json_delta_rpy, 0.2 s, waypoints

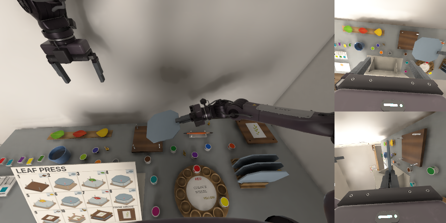R 520 -82 219, 0 93 -36, -1 -36 -93, 4. L 540 263 460, 0 0 -100, 0 -100 0, 110. Base. Camera 136 -5 711, 67 -4 -74, -6 -100 0

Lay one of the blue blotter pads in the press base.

{"right": {"position": {"x": 31.8, "y": 70.6, "z": -67.5}, "rotation": {"roll": -0.2, "pitch": -0.2, "yaw": -0.6}, "grip": 0.00}, "left": {"position": {"x": -0.1, "y": -0.3, "z": 0.1}, "rotation": {"roll": -0.1, "pitch": -0.1, "yaw": 0.0}}, "base": {"forward": 0.1, "left": 0.1, "turn_left": 0.0}}
